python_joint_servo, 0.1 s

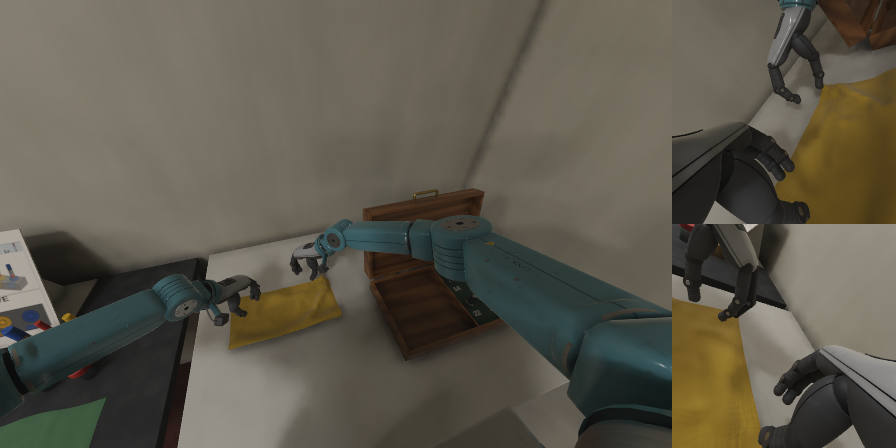R joints 73 20 -97 58 90 -29 -6, 584 -69 857, -6 9 -99, 74 67 2, 36, tips 15 21 124, 24 72 125, 7 73 126. L joints 65 35 -89 84 56 -34 27, 527 105 856, -4 -10 -99, -82 57 -3, 36, tips 15 -22 124, 24 -72 125, 7 -72 125. Torso joints 374. Base. Camera 127 -26 1440, 73 -23 -64, -31 -95 0
right.servo_j([1.268, 0.344, -1.700, 1.007, 1.578, -0.507, -0.106])
right.gripper.move(0.036)
right.move_thumb(0.015, 0.021, 0.124)
right.move_index(0.024, 0.072, 0.125)
right.move_middle(0.007, 0.073, 0.126)
left.servo_j([1.133, 0.606, -1.558, 1.460, 0.973, -0.589, 0.469])
left.gripper.move(0.036)
left.move_thumb(0.015, -0.022, 0.124)
left.move_index(0.024, -0.072, 0.125)
left.move_middle(0.007, -0.072, 0.125)
torso.move(0.374)
base.move(0.000, 0.000, 0.000)

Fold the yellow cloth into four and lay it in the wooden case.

right.servo_j([1.238, 0.289, -1.634, 0.961, 1.668, -0.574, -0.377])
right.gripper.move(0.037)
right.move_thumb(0.015, 0.020, 0.124)
right.move_index(0.023, 0.073, 0.125)
right.move_middle(0.007, 0.072, 0.126)
left.servo_j([1.176, 0.571, -1.627, 1.476, 1.133, -0.561, 0.197])
left.move_thumb(0.015, -0.021, 0.125)
left.move_index(0.023, -0.072, 0.126)
left.move_middle(0.007, -0.073, 0.125)
